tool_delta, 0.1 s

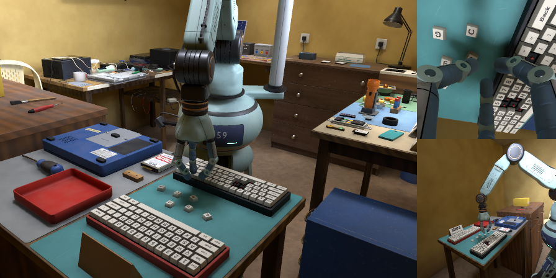R -24 371 757, 1 100 0, 78 -1 63, 22, tips 0 -19 146, 17 9 147, -16 9 147. Base. Camera 1257, 1 35 94, 100 -3 0

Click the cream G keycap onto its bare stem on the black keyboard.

R497451505501501534501t500500500i501500500m500500500 B500500500
